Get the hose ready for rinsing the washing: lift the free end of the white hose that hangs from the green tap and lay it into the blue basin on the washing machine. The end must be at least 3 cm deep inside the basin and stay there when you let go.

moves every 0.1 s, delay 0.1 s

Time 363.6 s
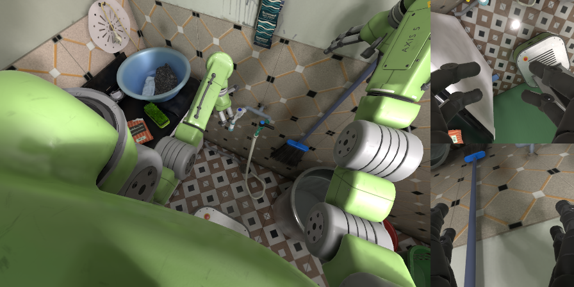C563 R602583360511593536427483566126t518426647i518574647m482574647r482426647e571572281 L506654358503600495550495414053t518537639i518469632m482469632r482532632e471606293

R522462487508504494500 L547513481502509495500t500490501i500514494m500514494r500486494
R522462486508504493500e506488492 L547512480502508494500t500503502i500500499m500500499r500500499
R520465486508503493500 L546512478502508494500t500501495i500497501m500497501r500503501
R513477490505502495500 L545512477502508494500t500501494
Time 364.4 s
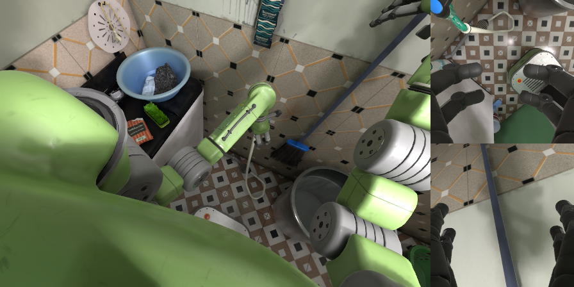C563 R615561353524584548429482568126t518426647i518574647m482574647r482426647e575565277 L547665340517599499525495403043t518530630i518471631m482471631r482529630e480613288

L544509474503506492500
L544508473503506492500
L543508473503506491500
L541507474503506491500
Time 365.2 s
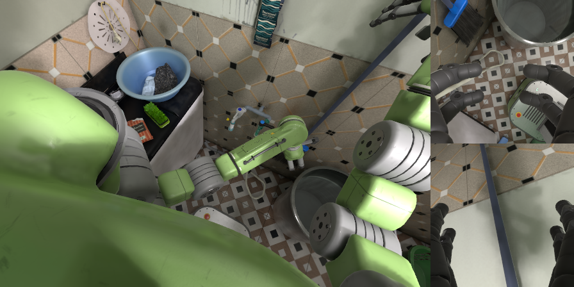C563 R615562353524584549429481568126t518426647i518574647m482574647r482426647e575566277 L581671319537593503509500400044t518530630i518470631m482470631r482530631e489618282

L504500496
R498499499
Le500513500
Le500511500
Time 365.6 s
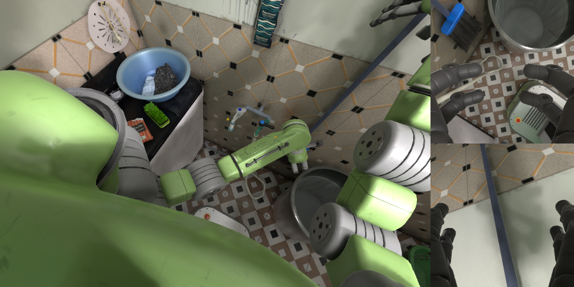C563 R615561353524584549429481568126t518426647i518574647m482574647r482426647e575566277 L585672317540592503507500400044t518530630i518470631m482470631r482530631e490618282

hold
hold
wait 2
R498499498 L498499499
R497498498
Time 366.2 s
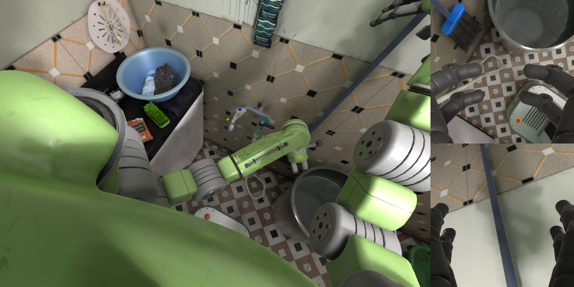C563 R615561353524584549429481568126t518426647i518574647m482574647r482426647e575566277 L585672317540591503508500400044t518530630i518470631m482470631r482530631e490620282

L498498499
hold
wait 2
R499500499 L499500500
R499502499 L499502500
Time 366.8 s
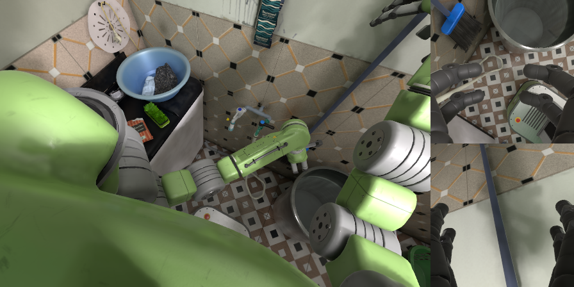C563 R614561353524584549429481568126t518426647i518574647m482574647r482426647e575566276 L585672317540591503508500400044t518530630i518470631m482470631r482530631e490620282

R498505499 L499506500e501510501
R498509499e500504502 L499509499e501514501
R499512499 L499512499e500515500
R499514499e501517502 L499514499e501515500
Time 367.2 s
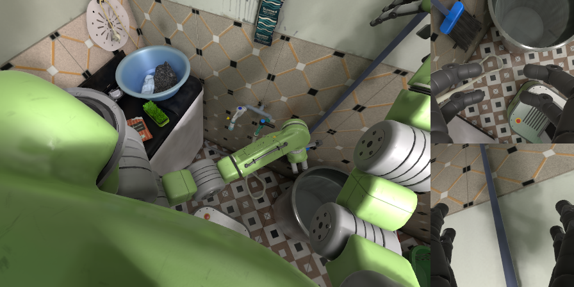C563 R614561353524584549429481568126t518426647i518574647m482574647r482426647e575565276 L585671317540592503508500400044t518530630i518470631m482470631r482530631e490621282

R498519499e501521503 L499519499e500519500
R498521499e500522502 L499521500e501522501
R499524499e500525502 L499524500e501525501
R499526499e501527502 L499527499e500526500
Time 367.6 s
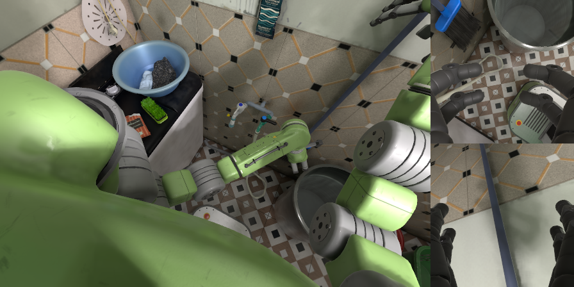C563 R614561353524584549429481568126t518426647i518574647m482574647r482426647e575567276 L585671317540591503508500400044t518530630i518470631m482470631r482530631e490622282

R499528499e500529501 L499529499e500526500
R499526499e500527501 L499526499e500524500
R498524499e500524501 L499523500e501523501
R498522499e500522501 L499521500e501522501
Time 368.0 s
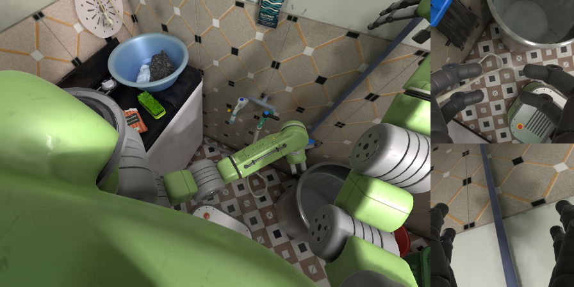C563 R614563353524584549429481568126t518426647i518574647m482574647r482426647e575568276 L585674317540592503507500400044t518530630i518470631m482470631r482530631e490622282

R498521499e500521501 L499521500e501522501
R499520499e500521501 L499521499e501521500
R499519499e501520502 L499520499e501521500
R499520499e500521502 L499520499e501521500
